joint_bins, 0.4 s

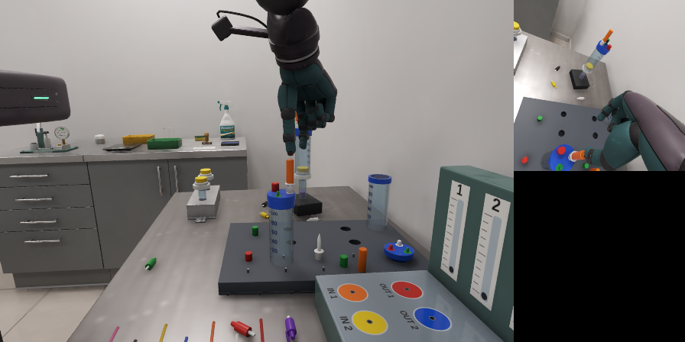R joints 34 68 62 90 -34 36 -50, 566 158 217, -2 0 -100, 27 96 -1, 30, tips 15 16 124, 15 78 125, 7 44 74, -10 40 66, -21 39 59. Torso joints 882. Base. Camera 594 -337 290, -19 95 -23, 98 19 -3

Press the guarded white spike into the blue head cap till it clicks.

129 130 128 129 127 126 126 80 128 128 128 128 128 128 128 128 128 128 128 128 128 128 128 128 128 128 128
